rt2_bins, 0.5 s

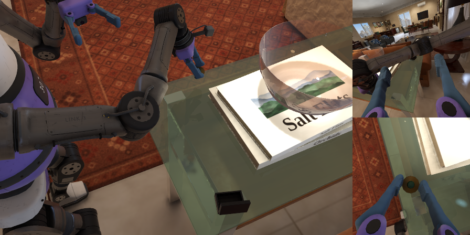R 640 -57 72, 40 -18 -90, -48 -88 -4, 37. L 358 -17 278, 29 -95 -11, -96 -29 2, 100. Camera 281 -696 769, 24 55 -80, 92 -40 0

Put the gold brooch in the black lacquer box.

0 110 54 146 137 116 58 176 128 128 128 128 128 128 0
